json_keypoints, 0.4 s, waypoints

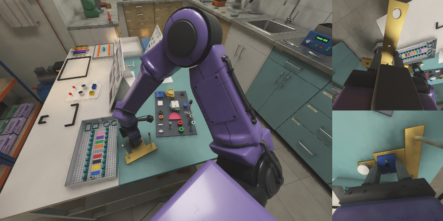R 447 -136 27, 1 0 -100, -99 17 -1, 44. L 521 319 316, 0 0 -100, 51 -86 0, 34. Base. Head -40 49. Camera 110 -50 600, 51 -42 -75, -64 -77 0
{"right": {"points": [446.4, -136.3, 146.9, 478.8, -141.4, 27.2, 416.0, -130.6, 26.6]}, "left": {"points": [520.8, 319.2, 435.7, 534.3, 296.1, 315.7, 506.9, 342.2, 315.7]}, "base": [0.0, 0.0, 0.000], "head": [-0.698, 0.850]}

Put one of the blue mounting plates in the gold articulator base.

{"right": {"points": [446.8, -135.7, 146.4, 486.0, -142.7, 26.6, 408.4, -129.3, 26.3]}, "left": {"points": [520.7, 318.5, 436.7, 532.7, 299.1, 316.7, 508.9, 337.9, 316.7]}, "base": [0.0, 0.0, -0.001], "head": [-0.696, 0.850]}
